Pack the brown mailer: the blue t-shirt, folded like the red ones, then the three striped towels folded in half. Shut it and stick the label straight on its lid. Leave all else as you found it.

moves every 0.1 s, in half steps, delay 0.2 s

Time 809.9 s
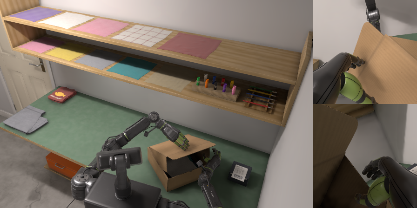C535 R587796543486525596590464523051t515513624i521580626m504580625r488581621l472583609e584796416 L536771539555582517448518583096t515513623i521397625m504394626r487393622l472398604e441760515

R513490468498508499500t500496500i500504500m500504500r500504500l501501500
R510490474497506498500t500495500i500505500m500505500r500505500l500503500
R508490482t500496500i500504500m500504500r500504500l501501500
R505494487498502499500i500503500m500503500
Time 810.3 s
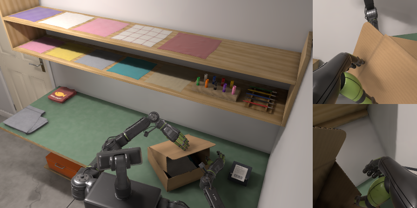C535 R591795537491527596591464519062t515508624i521586626m504586625r488586621l473587609e587793411 L536771539555582517448518583096t515513623i521397625m504394626r487393622l472398604e441760515

R499496493500502500500l500502499
hold
Rl499502500
R498498499l500499501
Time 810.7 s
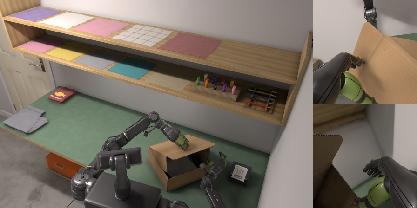C535 R592794535492527596592464518068t515506624i521588626m504588625r488589622l473590609e588793410 L536771539555582517448518583096t515513623i521397625m504394626r487393622l472398604e441760515

R498498499l500499501 L497498498
R496498500l500501500 L495498497 B500501499
R494496503500498500500 L494498499500498500500 B501502496
R492496507l500501500 L491498500500496500500 B502504493
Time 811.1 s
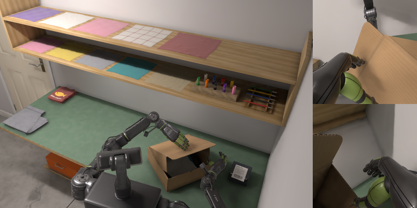C535 R592794535492527596592464518068t515506624i521588626m504588625r488589622l473590609e588793410 L536771539555582517448518583096t515513623i521397625m504394626r487393622l472398604e441760515

R491498509500496500500 L488498500500496500500 B502506490
R488498509500494500500 L486498501500496500500 B503507488
R488496509500494500500 L484496500500494500500 B503508486
R486498513500494500500 L485496498501494498500 B504509484
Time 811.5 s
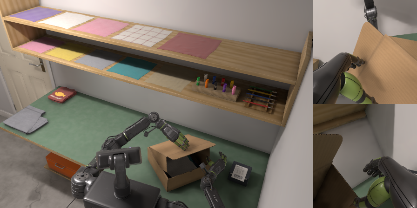C535 R591794535492527596592464518068t515506624i521588626m504588625r488589622l473591609e586793410 L536771539555582517448518583096t515513623i521397625m504394626r487393622l472398604e439761518

R485498515500494500500 L484498500501492498500 B504511482
R484496516500492500500 L481498501500492500500 B505512480
R483496518500492500500 L478498502500492500500e476502505 B505512479
R483498518501492498500 L479498500500492500500e478500506 B506512478
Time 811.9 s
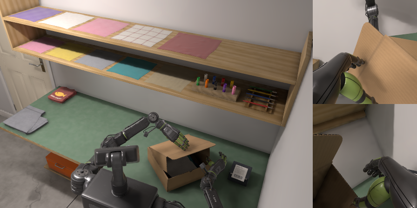C535 R591794535492527596592464518068t515506624i521588626m504588625r488589622l473591609e581793409 L536771539555582517448518583096t515513623i521397625m504394626r487393622l472398604e437763524

R483498518500490500500 L479498500500492500500e475504504 B506513477
R481498517500490500500 L480498498498490499500 B505514477
R480496519500492500500 L479496500500490500500 B505513477
R480496519500492500500 L477496501500492500500 B505513477
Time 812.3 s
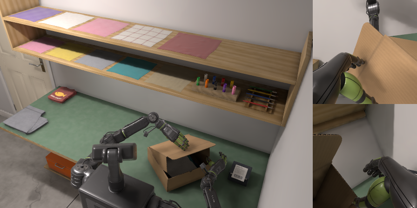C535 R592794535492527596592464518068t515506624i521588626m504588625r488589622l473591609e576794408 L536771539555582517448518583096t515513623i521397625m504394626r487393622l472398604e434764531

R484496516500492500500e505494516 L481498501500492500500 B506513478
R484500516500492500500 L483500502500492500500 B505512479
R486498517500492500500 L484498500500492500500 B505511481
R485498515500492500500 L485496498500494500500 B504510482
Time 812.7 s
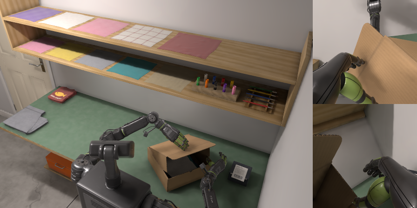C535 R592794535493527596592464517068t515506624i521588626m504588625r488589622l473591609e571793408 L536771539555582517448518583096t515513623i521397625m504394626r487393622l472398604e433765538

R487496511500494500500 L484496500500494500500 B504509484
R488496509500494500500 L487498499500494500500 B503508486
R491496509 L489498499 B503507488
R492498507500496500500 L491498500500498500500 B502505491
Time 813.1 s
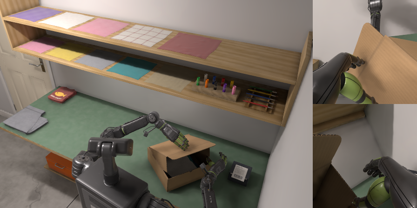C535 R592794535492527596592464517068t515506624i521588626m504588625r488589622l473591609e568793408 L536771538555582517448518583096t515513623i521397625m504394626r487393622l472398604e433765544

R494498503 L493498501 B501504494
L494498499500498500500
hold
hold
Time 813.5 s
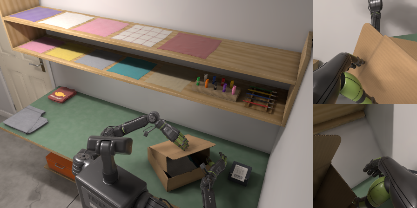C535 R592794535492527596592465517068t515506624i521588626m504588625r488589622l473591609e566793408 L536771539555582516448518584096t515513623i521397625m504394626r487393622l472398604e432766546

R500498500
hold
L498498499
hold
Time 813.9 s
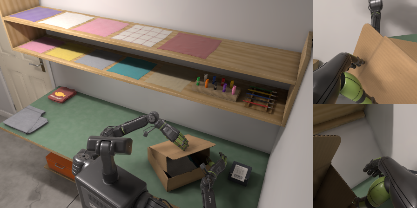C535 R592794535492527596592465517068t515506624i521588626m504588625r488589622l473591609e566793408 L536771538555582517448518584096t515513623i521397625m504394626r487393622l472398604e432766546

hold
R500494488498502499500t500497500i500503500m500503500r500503500l500503499 L496496500t500497501i501500500m500503500r500503500l500499500
R502488476497504498500t500494500i500506500m500506500r500506500l500505498 L495498504498498499500t500493502i500503501m500502500r500506500l500501501
R507478458492506498500 L493500508494494499500t500496501m500504500r500504500
R510468444489508496500t500494500i500505500m500505500r500505500l500504498 L492504510491492500500t500495501m500501500r500505500l500503502
